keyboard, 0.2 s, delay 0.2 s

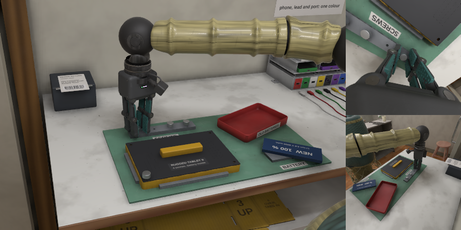R -69 478 830, 0 100 0, -79 -1 -61, 22. Camera 513, 2 47 88, 100 -5 0

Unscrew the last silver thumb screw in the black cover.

> d2 r19 s15 e5 z16
